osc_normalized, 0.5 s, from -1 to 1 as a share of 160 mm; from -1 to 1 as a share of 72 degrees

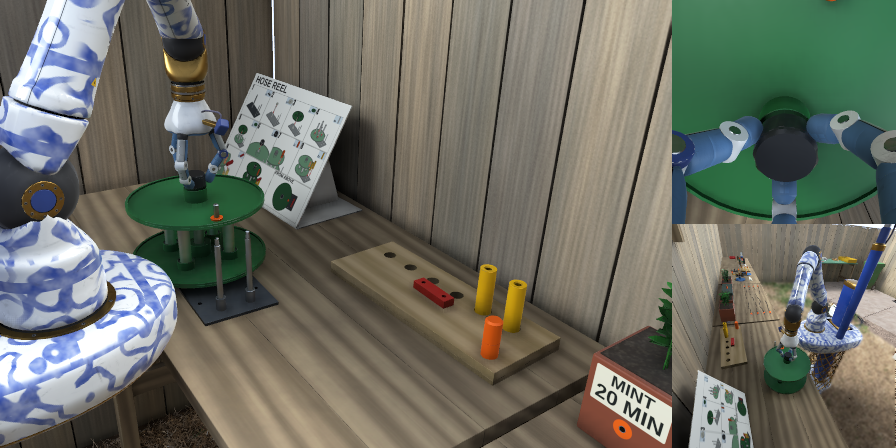R 367 265 192, 0 0 -100, -97 25 0, 36, tips 0 -25 146, 23 12 146, -24 14 146. Base. Camera -22 -800 613, 50 75 -42, 84 -55 2

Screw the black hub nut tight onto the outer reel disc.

[-0.002, 0.003, -0.001, 0.001, 0.001, -0.804, 0.70, 0.000, 0.000, 0.000, 0.000, 0.000, 0.000, 0.000, 0.000, 0.000, 0.000, 0.000, 0.000]
